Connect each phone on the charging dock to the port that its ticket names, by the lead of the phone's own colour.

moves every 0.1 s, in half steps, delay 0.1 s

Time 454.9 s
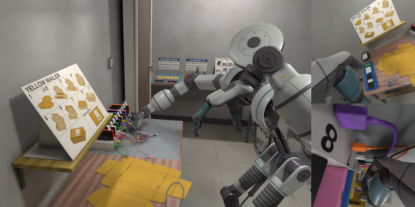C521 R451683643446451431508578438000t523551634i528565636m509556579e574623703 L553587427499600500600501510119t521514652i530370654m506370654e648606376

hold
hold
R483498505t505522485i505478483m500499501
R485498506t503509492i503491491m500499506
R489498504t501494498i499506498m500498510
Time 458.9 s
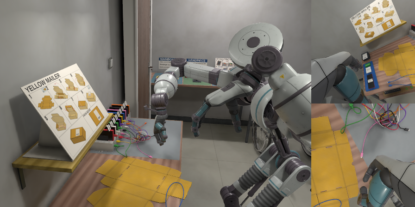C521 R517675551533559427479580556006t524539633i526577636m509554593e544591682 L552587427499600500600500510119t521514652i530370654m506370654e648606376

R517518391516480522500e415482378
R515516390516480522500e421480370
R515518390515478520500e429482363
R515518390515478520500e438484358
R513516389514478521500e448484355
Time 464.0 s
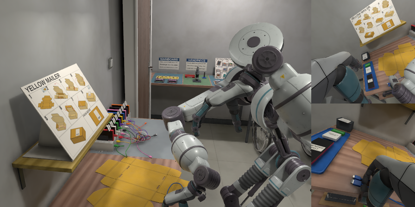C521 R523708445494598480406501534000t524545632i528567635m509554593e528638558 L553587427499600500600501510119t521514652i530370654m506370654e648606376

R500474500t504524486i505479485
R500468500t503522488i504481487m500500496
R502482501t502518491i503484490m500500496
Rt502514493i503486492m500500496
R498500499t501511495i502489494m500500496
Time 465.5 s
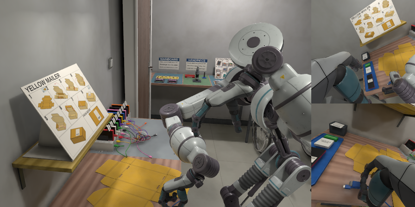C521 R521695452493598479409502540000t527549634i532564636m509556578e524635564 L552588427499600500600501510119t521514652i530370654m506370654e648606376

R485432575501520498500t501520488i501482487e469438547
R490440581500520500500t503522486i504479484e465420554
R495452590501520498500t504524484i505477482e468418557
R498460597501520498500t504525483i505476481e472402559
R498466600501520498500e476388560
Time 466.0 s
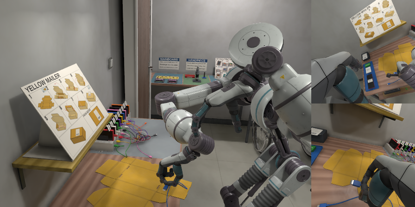C521 R518679472489597480417503555000t525549634i528564636m509556578e516620577 L552588427499600501600501510119t521514652i530370654m506370654e648606376

R500466601501520498500e482378562
R502468601502520497500e490372558
R502468601502520497500e498368557
R501468602501520498500e506378561
R501466602501520498500e512390563
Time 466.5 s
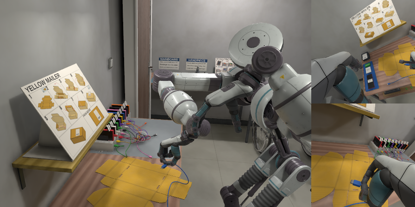C521 R517670498486597481428503569000t524550633i528564636m509556578e512589593 L552588427499600500600501510119t521514652i530370654m506370654e648606376

R501466602501520498500e515414568 Le500500500
R500468601502520497500e520414569
R500470601502522497500e527406567
R500466601501522498500e533408569
R502468601501520498500e530438582
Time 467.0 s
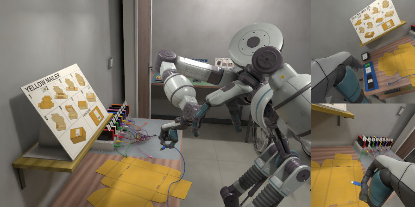C521 R517662524483597483441504581000t524550633i528564636m509556578e517564611 L552588427499600500600501510119t521514652i530370654m506370654e648606376

R501468602501520498500e528464591
R500470604501520498500e530478595
R501470602501520498500e533482597
R502472601501520498500e536490600
R502478601500522500500e540492598
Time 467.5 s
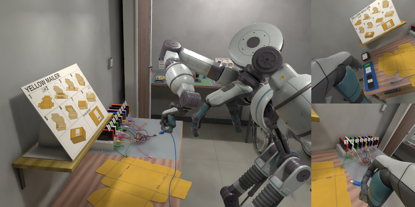C521 R517653551481597485456505590000t524550633i528564636m509556578e525554634 L552588427499600501600501510119t521514652i530370654m506370654e648607376

R503484604500520500500e546498597
R504488605500520500500e550502595
R507490605501520498500t504524485i505478483e553508595
R507490605500520500500i505477483e560510595
R506490603502520501500t504525484i505476482e563512592
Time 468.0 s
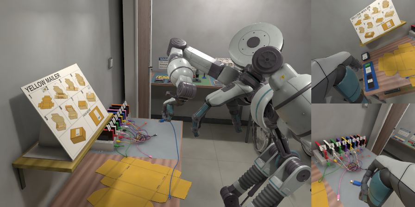C521 R518649578479597488473506596000t524550633i528564636m509556578e537554661 L552588427499600501600501510119t521514652i530370654m506370654e648606376

R506490603502520501500t504525483e568516591
R506492603500520500500e573534592
R506490603500520500500t504524484i505477482e579544594
R507490605500520500500e583542585
R504494582502516501500t504525483i505476481
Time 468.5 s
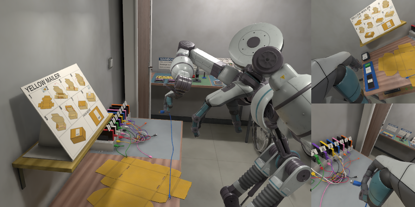C521 R519646605477597491490507599000t524550634i528564636m509556578e556562687 L552588427499600501600501510119t521514652i530370654m506370654e648607376

R501496541
R499500507503502500500
Rt504522486i505479484
Rt503518489i504482487m500501498
Rt502515491i503485490m500501497
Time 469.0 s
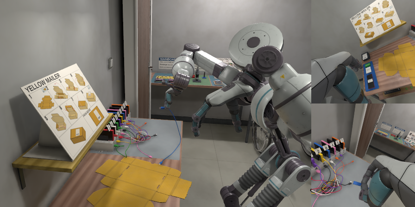C521 R520645615476597493497506600000t524550634i528564636m509556578e565566695 L552588427499600500600501510119t521514652i530370654m506370654e648606376

Rt502512493i503487492m500500499
R500498503
Rm500499502
hold
hold
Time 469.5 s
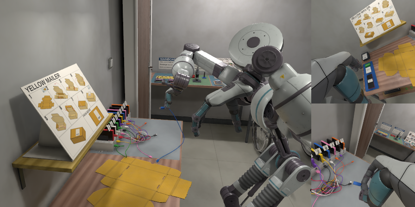C521 R520645616476597494497506600000t524550634i528564636m509556577e565566695 L552587427499600500600501510119t521514652i530370654m506370654e648606376

hold
hold
R502496542500508500500
R505492585499516502500
R507492607499516502500
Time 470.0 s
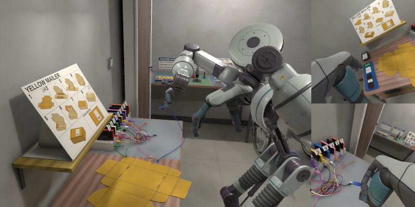C521 R520645616476597494497506600000t524550634i528564636m509556578e567567697 L552588427499600500600501510119t521514652i530370654m506370654e648606376

R507492607499514502500t502515491i503485490
R504494605500510500500t503518489i504483488
R497496602t503520488i504481486e597580548
R488502600t504522486i505479484
R480510601t504524484i505477482
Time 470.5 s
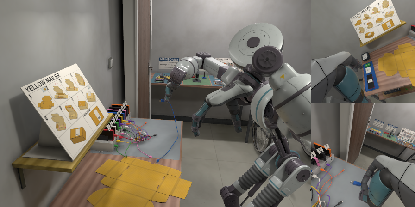C521 R520643646475597495509507599000t524550634i528564636m509556578e594584714 L553588427499600501600501510119t521514652i530370654m506370654e648606376

R472514600t505525483i506476481
R470516601
R468518599
R468518599
R466516598
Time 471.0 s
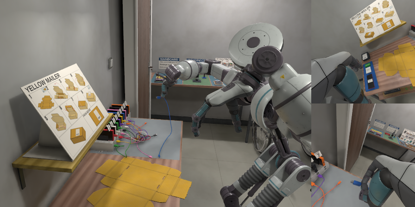C521 R514647672476597495510507599000t524550634i528564636m509556578e612597719 L552587427499600500600501510119t521514652i530370654m506370654e648606376

R468518597
R465528587
R460540570
R454558545
R449574523
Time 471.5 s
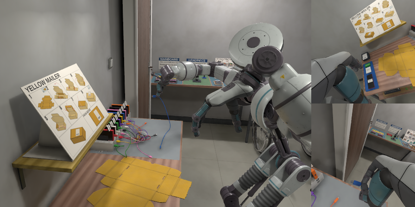C521 R505653695476597495510507599000t524550634i528564636m509556578e619601720 L553587427499600500600501510119t521514652i530370654m506370654e648606376

R444586510
R444592504
R445592502
R445592502e427486486
R445590502e424484481
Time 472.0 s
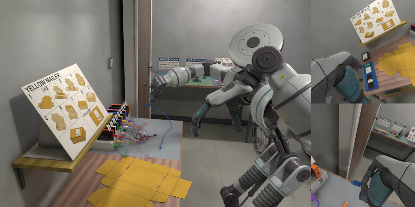C521 R494673699476597496510506599000t524550634i528564636m509556578e606598718 L552588427499600500600501510119t521514652i530370654m506370654e648606376

R442586503500500503500
R442576503
R442562503e433508475
R440548502e434512474
R442538503
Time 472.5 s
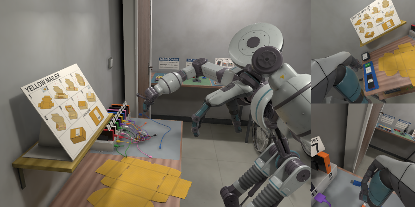C521 R478695701475597496510506599000t524550634i528564636m509556578e588596712 L552588427499600500600501510119t521514652i530370654m506370654e648606376

R448526502
R459520501
R472512501
R484506500t504522486i505479484
Rt503518489i504482487m500501498
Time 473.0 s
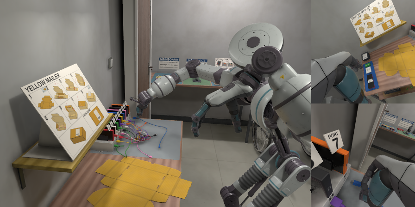C521 R466703702475597496510506599000t524550634i528564636m509556578e576598707 L552588427499600500600501510119t521514652i530370654m506370654e648606376

Rt502515491i503485490
Rt502512493i503487492
R498500499m500500501
hold
Rm500499502
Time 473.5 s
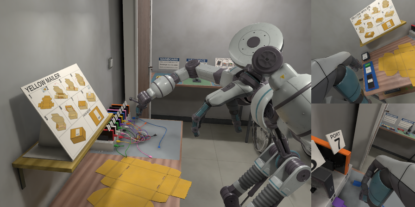C521 R466703702475597496510506599000t524550634i528564636m509557576e575598706 L552588427499600500600501510119t521514652i530370654m506370654e648606376

hold
hold
hold
hold
hold
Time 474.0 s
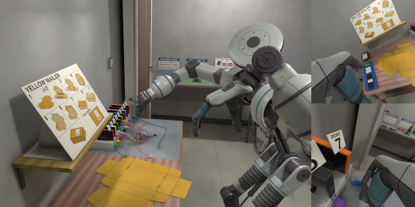C521 R466703702475597496509506599000t524550634i528564636m509556578e575598706 L552588427499600500600501510119t521514652i530370654m506370654e648606376

hold
hold
R501500498
R504500498493502502500
R507502498486504505500
